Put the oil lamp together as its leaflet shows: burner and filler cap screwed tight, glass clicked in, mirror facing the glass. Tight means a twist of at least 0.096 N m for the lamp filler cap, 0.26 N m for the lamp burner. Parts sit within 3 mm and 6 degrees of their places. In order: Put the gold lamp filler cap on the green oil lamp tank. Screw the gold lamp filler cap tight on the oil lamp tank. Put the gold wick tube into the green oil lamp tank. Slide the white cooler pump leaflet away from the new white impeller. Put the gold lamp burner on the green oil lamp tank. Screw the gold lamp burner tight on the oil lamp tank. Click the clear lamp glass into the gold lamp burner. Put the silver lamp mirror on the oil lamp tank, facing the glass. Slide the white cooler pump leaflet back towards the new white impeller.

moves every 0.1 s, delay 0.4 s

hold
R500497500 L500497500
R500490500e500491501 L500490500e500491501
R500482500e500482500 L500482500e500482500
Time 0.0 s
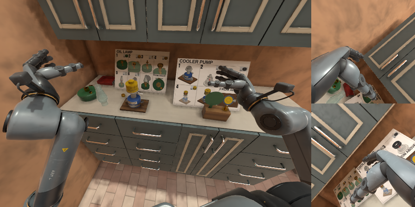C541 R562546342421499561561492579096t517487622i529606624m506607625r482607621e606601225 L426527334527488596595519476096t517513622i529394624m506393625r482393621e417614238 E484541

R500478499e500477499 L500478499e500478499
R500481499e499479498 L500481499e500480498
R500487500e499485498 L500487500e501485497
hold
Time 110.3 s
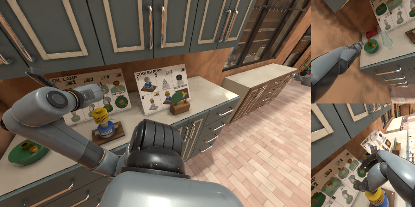C538 R433559342446555564577502564041t517518624i526575625m506575625r487540566e468617290 L397575253496600503576505435029t558397574i534355595m506347601r478356597e421535144 E417538

hold
hold
R501500499
R502499499
hold
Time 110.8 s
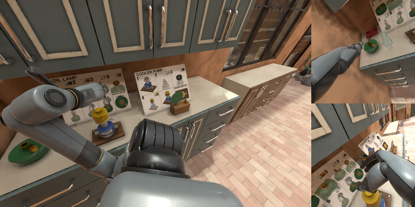C538 R434559343449557564578500562041t517518624i526575625m506575625r487540566e466616288 L397575253496600503576505435029t558397574i534355595m506347601r478356597e421535144 E417538

hold
hold
E504501
E520501
E549503
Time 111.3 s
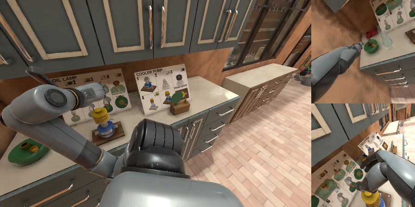C538 R435559342449558564578500562041t517518624i526575625m506575625r487540566e466616288 L397575253496600503576505435029t558397574i534355595m506347601r478356597e421535144 E417538

E582504
E613506
E635507
E646508
E644508
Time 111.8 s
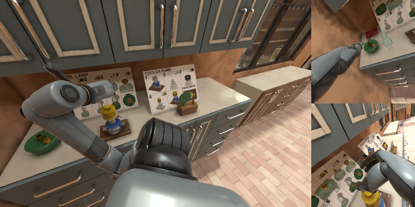C538 R449559349457558569585500553041t517518624i526575625m506575625r487540566e474616292 L401574265496600504568505426029t558397574i534355595m506347601r478356597e412535154 E423538

E631507
E606506
E572504
hold
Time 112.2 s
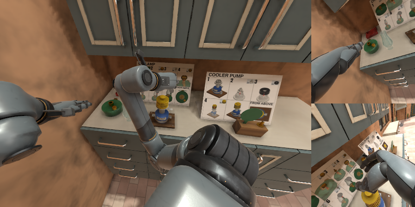C540 R524558360501558582600500499041t517518624i526575625m506575625r487540566e515615298 L439574314499600505518505402029t558397574i534355595m506347601r478356597e389534214 E456540

hold
hold
hold
hold
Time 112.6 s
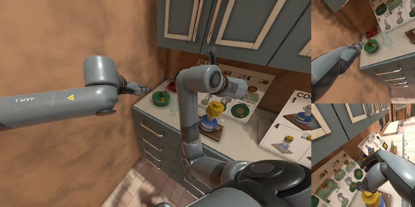C541 R580557338535558574590500457041t517518624i526575625m506575625r487540566e545614286 L483573333501600505474505403029t558397574i534355595m506347601r478356597e395533264 E481541

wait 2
L500496500500494500500
L501493500500488500500
L501491500500483501500
L501490500500479501500
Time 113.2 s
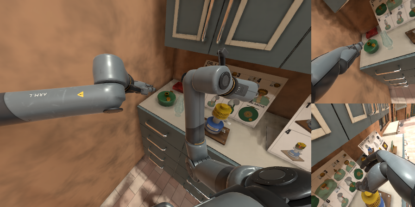C541 R583557335538558572589500454041t517518624i526575625m506575625r487540566e547614285 L487573334501600505471505404029t558397574i534355595m506347601r478356597e396533267 E483541

L501491500500478501500
L501492500500478500500
L500493500500481500500
L499494500500484500500e513489506
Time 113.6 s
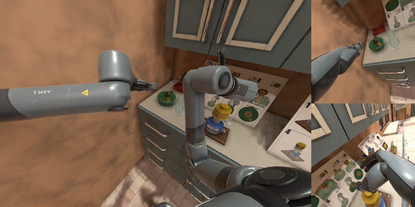C541 R583557335538558572589500454041t517518624i526575625m506575625r487540566e547614285 L487570334500600505490505401029t558397574i534355595m506347601r478356597e399531269 E483541

L499495499500488500500
L500496499500492501500
L500498500500496501500
L500499500
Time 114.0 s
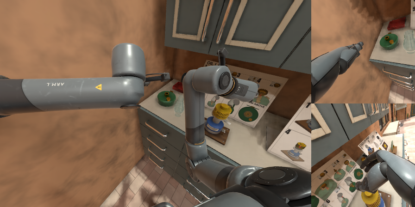C541 R583557335538558572589500454041t517518624i526575625m506575625r487540566e547614285 L487567334499600505521505402029t558397574i534355595m506347601r478356597e406528274 E483541

hold
hold
B500500498
B502500490
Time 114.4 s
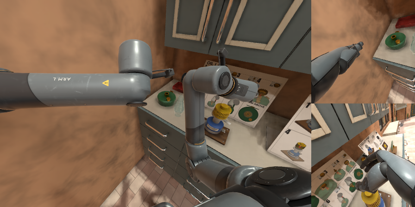C541 R583557335538558572589500454041t517518624i526575625m506575625r487540566e547614285 L487565334498600505531505405029t558397574i534355595m506347601r478356597e409525275 E483541

B503500479
B505500467
R502501500 L502500501 B507500457
R502500500500501500500 L502500501 B509500448
B509499440
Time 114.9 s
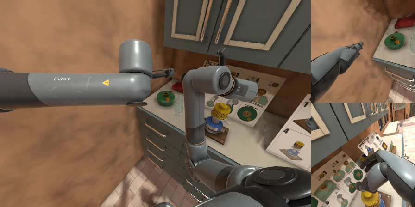C541 R583557336538557573589500454041t517518624i526575625m506575625r487540566e546614285 L487565334498600505531505405029t558397574i534355595m506347601r478356597e409525275 E483541

R501500500 B510499433
L501500499 B512499428
B513499424
L501500500 B513499420
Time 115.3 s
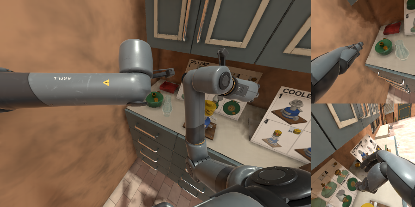C541 R584557335539558572588500453041t517518624i526575625m506575625r487540566e545614285 L487565334498600505531505405029t558397574i534355595m506347601r478356597e408525273 E483541

R500500500 B513499419
B513499419
B512499421
B512499423
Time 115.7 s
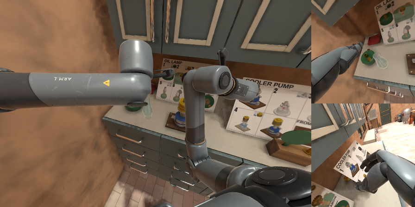C541 R584557335539557572588500453041t517518624i526575625m506575625r487540566e545614285 L487565334498600505531505405029t558397574i534355595m506347601r478356597e408525272 E483541

B512499429
B510499436
B509499443
B508499451
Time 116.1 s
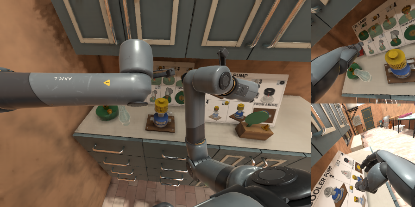C541 R584557335539558572588500453041t517518624i526575625m506575625r487540566e545614285 L487565334498600505531505405029t558397574i534355595m506347601r478356597e408525272 E483541

L499499499 B507499461
R499500500 B505499471
R498500500 B503499482
B501500492
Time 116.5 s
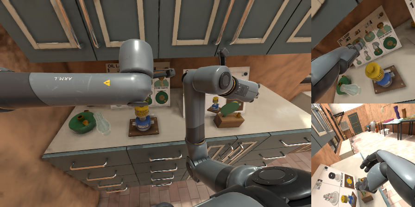C541 R584557335538558572588500453041t517518624i526575625m506575625r487540566e545614285 L487565334498600505531505405029t558397574i534355595m506347601r478356597e408525273 E483541

R498499499 L498500499
R499499499
hold
hold
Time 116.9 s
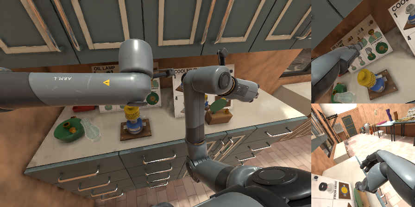C541 R583557335538558572588500453041t517518624i526575625m506575625r487540566e546614284 L487565334498600505531505405029t558397574i534355595m506347601r478356597e409525275 E483541

hold
hold
L500499499
hold
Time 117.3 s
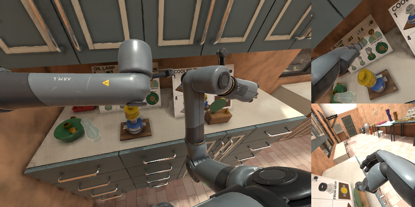C541 R583557335539558572588500453041t517518624i526575625m506575625r487540566e547614285 L487565334498600505531505405029t558397574i534355595m506347601r478356597e409525275 E483541

hold
hold
Rt500498501i500504501m500497498
Rt500489501i501513502m500483489
Rt500478501i502522501m500473472
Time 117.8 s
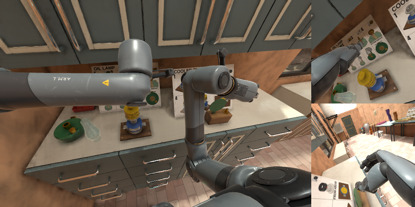C541 R583557335539558572588500453041t517518624i526575625m506575625r487540566e547614285 L487565334498600505531505405029t558397574i534355595m506347601r478356597e409525275 E483541

Rt500473498i502523499m500475462
Rt501480497i502517497m500486466
Rm500497481
Rt500496499m500498492
Rm500499494
R501501500t500502501i500498501 L499500500
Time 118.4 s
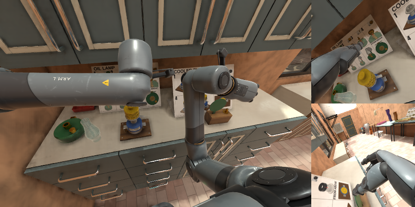C541 R583557335539558572588500453059t516498625i528597626m506549598r487540566e547614285 L487565334498600505531505405029t558397574i534355595m506347601r478356597e409525275 E483541

R509507503498495501500t500508501i499492501m500500497 L493502501504499498500
R520515507496489503500t500513501i499489501 L484505502508497496500
R531524509494483507500t500511500i499488500 L475511500512495495500
R539532510492480511500t500512500i499489500 L470518497515495495500
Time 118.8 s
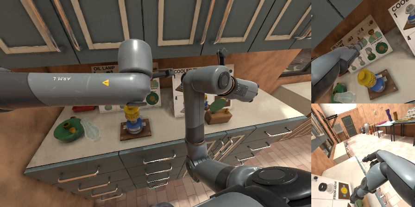C541 R583557335539558572588500453071t517487622i529605624m506544578r487540566e547614285 L487565334498600505531505405029t558397574i534355595m506347601r478356597e409525275 E483541

R544538510491478514500t500514500i499488500e508503496 L465523492515493497500
R544541508492478515500t500514500i499488500e512501500 L462525489513491499500
R534536504496481512500t500513500i499488500 L467521489508492500500
R522528502499486507500t500510500i499488500 L475514490504494500500
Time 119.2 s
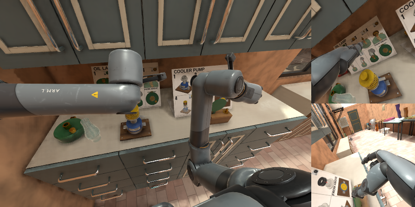C541 R591564338525563573594503466053t517499623i528594625m506544575r487540566e548616281 L481568334502599515535514407029t558397574i534355595m506347601r478356597e402528271 E483541

R515525502500488505500t500505500i500493499m500500499 L478511492503494501500
R513524502500489504500t500496500i500499500m500500501 L479510492502494501500e489530490
R510522502501490503500t499500500i500498500m500500501e501501494 L480509492501495501500e490562490
R506520502501491501500t500503500e500505488 L478510492500494501500e494576487
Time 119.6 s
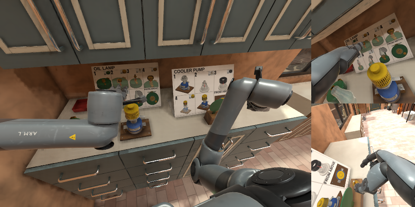C541 R606580342488572569598520496030t517515623i526579625m506544575r487540566e551617280 L466577331502594534545529416029t558397574i534355595m506347601r478356597e390535261 E483541

R503518503502492500500i500498500 L476509492500493501500e499570483
R504518503503493500500t500510499i499491498m500500499 L476508491501493501500e504560481
R504519503503493500500t499500500i500500501 L471511488500492501500e509565473
R503519503503493500500t500499500i500502500e501505484 L463514484498490501500e516570463
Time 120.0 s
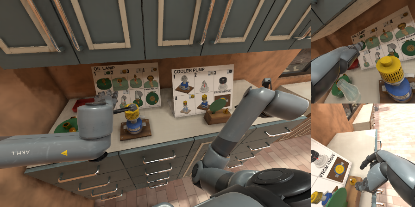C541 R611590343472570565596526512025t517517623i526573625m506544575r487540566e551619277 L457581328499593537551533421029t558397574i534355595m506347601r478356597e386549255 E483541

R501513502502495500500e503504486 L457516480497488500500e522568457
Re502501493 L456516478497488500500e527558456
L458517476496489500500e531550457
L459518475494489500500e534543460
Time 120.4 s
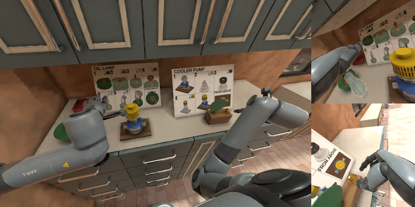C541 R612598344465568564593526524014t517525623i525566624m506544575r487540566e551621271 L446584323495593537559533426029t558397574i534355595m506347601r478356597e387577246 E483541

L462519473493490499500e540538464
L463520471492491499500e544534466
L467521470492492498500e548529470
L470523469491493497500e550523475
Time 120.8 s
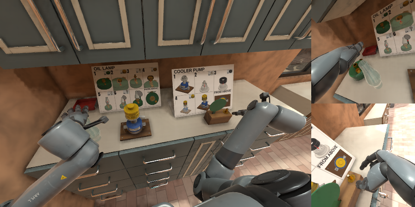C541 R613601345462567564592525529019t517522623i526571625m506544575r487540566e552622268 L428591314490594532571529435029t558397574i534355595m506347601r478356597e398603227 E483541

L475522470491495497500e549518480
L480521473492496498500e547513486
L485518477493497498500e540509490
L488516480493498498500e530505493
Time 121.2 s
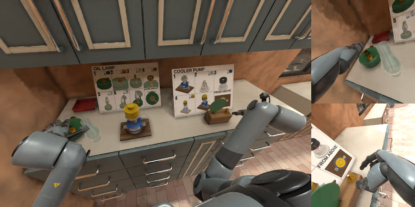C541 R613601345462567564592525529019t517522623i526571625m506544575r487540566e552622268 L412600301490597520579520443029t558397574i534355595m506347601r478356597e416617212 E483541

L491512484495499498500e520502494
L493510488496499499500e512501495
L496505493e506501497
L498502497
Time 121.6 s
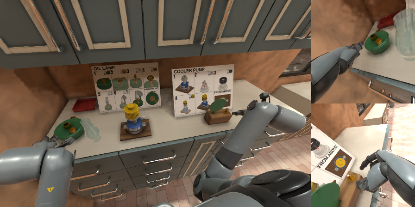C541 R613601345462567564592525529019t517522623i526571625m506544575r487540566e552622268 L403609289493599508584510446029t558397574i534355595m506347601r478356597e435623206 E483541

hold
hold
R497504508t500501500e504501495
R494509517t500503500i500498500e506502491
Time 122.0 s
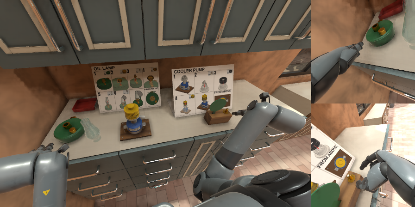C541 R613601345462567564592525529019t517522623i526571625m506544575r487540566e552622268 L400613284495600502585505447029t558397574i534355595m506347601r478356597e442624203 E483541

R492511520t501514497i499488497m500500498r500500498e502502494
R491510518t500502500i500497500m500500501r500500501
R491508515t500510498i499491498m500500499r500500499
R492506513t499495502i500505502m500500501r500500501e501500498
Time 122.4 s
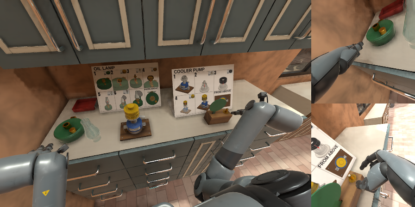C541 R612603347462567564592525529019t517522623i526571625m506544575r487540566e552622267 L400613283495600502585505447029t558397574i534355595m506347601r478356597e442624203 E483541

R496503507e505501496
Rt500494501
hold
R500500500
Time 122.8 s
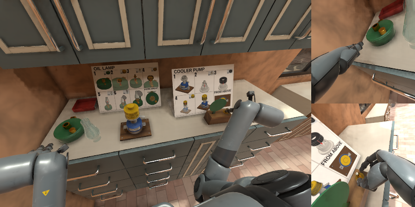C541 R608606354462567564592525529006t517530622i525563623m506544574r487540566e552622266 L400613283495600502585505447029t558397574i534355595m506347601r478356597e442624203 E483541

Rt500504500i500497500
R500502501t500510500i499491500e503500497
R501503501t500504499i499494499e507501494
Rt501515496i499485495m500500498r500500498e509501493
R500500500t500502500i500496500m500500501r500500501e508501494
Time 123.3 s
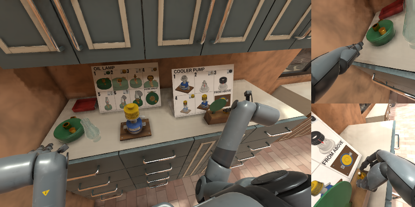C541 R607607355462567564592525529015t517525623i525568625m506544575r487540566e553623265 L400613283495600502585506447029t558397574i534355595m506347601r478356597e441624203 E483541

Rt500497501i500501501m500500501r500500501e508501494
Rt501508497i499490496m500500499r500501500e508501494
Rt503524490i498476488m500500497r500500497
Rt505533483i498469481
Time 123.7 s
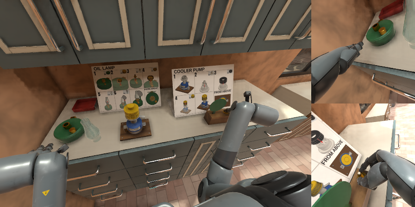C541 R608608356462567564592525529002t517533622i525559624m506544574r487540566e555623263 L400613283495600502585506447029t558397574i534355595m506347601r478356597e441624203 E483541

Rm500500497r500500497
Rt508531485i497470482m500500497r500500497
Rt507521490i498479487m500500497r500500497
Rt507515494i499485492m500500497r500500497
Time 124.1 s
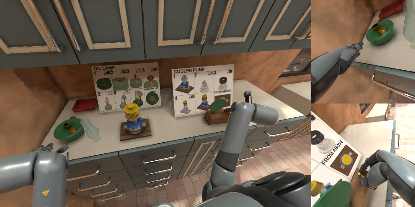C541 R608608356462567564592525529000t516535622i524557623m506544573r487541566e558623261 L400613283495600502585505447029t558397574i534355595m506347601r478356597e442624203 E483541

Rt507513495i499489494m500500497r500500497
Rt504485507i501517508m500499506r500500506
Rt505495504i501507504m500499505r500500505
Rt504485506i501514507m500500506r500500506
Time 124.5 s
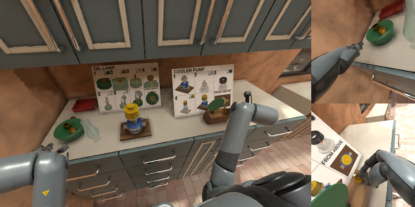C541 R608608356462567564592525529000t513551616i523540616m506544570r487540562e558623261 L400613283495600502585506447029t558397574i534355595m506347601r478356597e442624203 E483541

Rt505489504i501509504m500501501r500500502
Rt502488504i501512505m500500501
Rt502488503i501512504m500500501r500500501
Ri501513505
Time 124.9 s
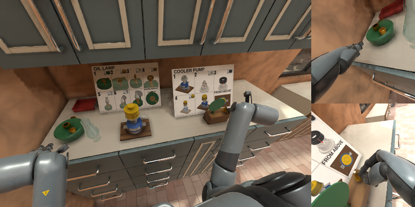C541 R608608356462567564592525529000t513548619i523545620m506543573r487540564e558623261 L400613283495600502585506447029t558397574i534355595m506347601r478356597e442624203 E483541

hold
Rt502489503i501512504
Rt501497501i500503501
Rt501499501
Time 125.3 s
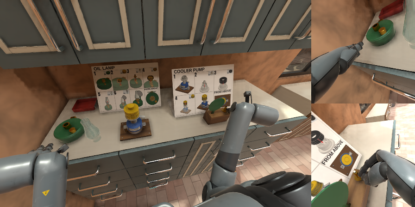C541 R608608356462567564592525529000t512546620i523546621m506544574r487540566e558623261 L400613283495600502585505447029t558397574i534355595m506347601r478356597e442624203 E483541

R500500500
Rt501501500i500499499
Rt501501500
Rt501497500i500503499
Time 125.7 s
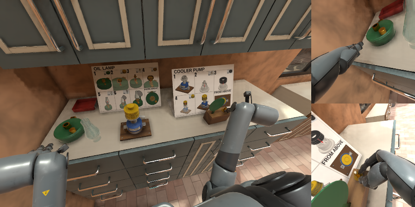C541 R608608356462567564592525529000t514535623i524558625m506544575r487540567e558623261 L400613283495600502585505447029t558397574i534355595m506347601r478356597e442624203 E483541

Rt501491500i501509500
Rt501489500i501511500
hold
hold
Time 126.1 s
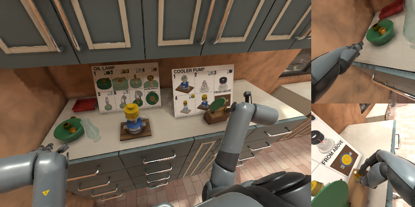C541 R608608356462567564592525529000t516535623i524557625m506544575r487540567e558623261 L400613283495600502585505447029t558397574i534355595m506347601r478356597e442624203 E483541

hold
hold
hold
hold
